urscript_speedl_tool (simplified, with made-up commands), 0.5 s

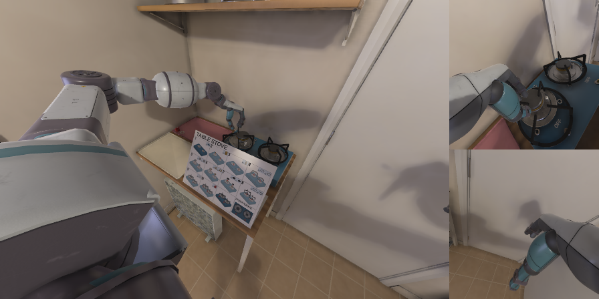R 653 444 163, 0 100 0, 71 0 71, 119, tips 21 -14 152, 30 130 154, 6 130 154. L 68 485 747, 11 99 -8, -88 6 -47, 24, tips 21 -36 153, 30 -80 155, 6 -80 155. Base. Head 45 42. Camera 689, 0 67 74, 100 0 0

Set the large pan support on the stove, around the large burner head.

right: speedl(in_tool([0.000, 0.000, 0.000, 0.00, 0.00, 0.00]), a=5)
right: rq_move(0)
right: set_thumb([0.000, 0.000, 0.000])
right: set_index([0.000, 0.000, 0.000])
right: set_middle([0.000, 0.000, 0.000])
left: speedl(in_tool([-0.015, -0.028, 0.005, -0.11, -0.13, 0.64]), a=5)
left: rq_move(202)
left: set_thumb([0.000, 0.000, 0.000])
left: set_index([0.000, 0.000, 0.000])
left: set_middle([0.000, 0.000, 0.000])
set_base([0.000, 0.000, 0.000])
set_head([0.00, 0.00])
